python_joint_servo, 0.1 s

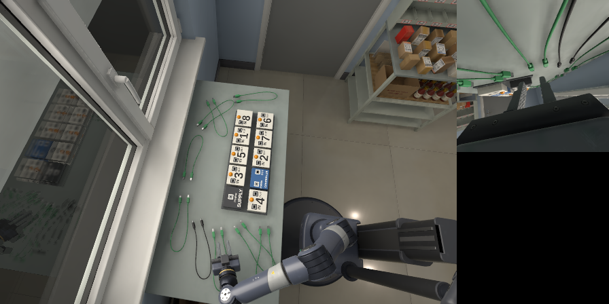R joints -33 46 62 -52 91 -67, 580 132 845, 26 -78 -57, 95 32 0, 30. Torso joints 277. Base. Camera 552 127 1935, 6 -37 -93, -99 -16 -1
arm.servo_j([-0.582, 0.804, 1.079, -0.913, 1.592, -1.165])
arm.gripper.move(0.030)
torso.move(0.277)
base.move(0.000, 0.000, 0.000)

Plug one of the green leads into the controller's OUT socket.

arm.servo_j([-0.571, 0.829, 1.084, -0.914, 1.560, -1.150])
